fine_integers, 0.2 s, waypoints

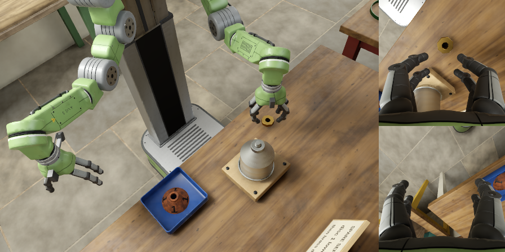R 299 -555 158, 0 0 -100, 59 81 0, 126, tips 18 -74 147, 18 74 147, -18 74 147, -18 -74 147. L 522 55 83, 0 0 -100, 68 73 0, 56, tips 18 37 147, 18 -35 147, -18 -34 147, -18 35 146. Base. Camera 889 -472 943, -50 29 -81, 66 74 -14
29879,-55522,15799,-9703,-29848,-22,12610,1842,-7386,14666,1842,7368,14672,-1842,7368,14672,-1842,-7368,14672,52228,5546,8282,-11549,-29200,10,5604,1829,3742,14666,1842,-3462,14654,-1842,-3422,14651,-1842,3466,14634,0,0,0

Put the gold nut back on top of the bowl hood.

29906,-55566,15764,-9701,-29846,-25,12610,1842,-7381,14668,1842,7362,14674,-1842,7362,14674,-1842,-7362,14674,51260,7392,5455,-9670,-29864,5,5589,1829,3608,14655,1842,-3618,14671,-1842,-3579,14667,-1842,3618,14651,-1,5,2
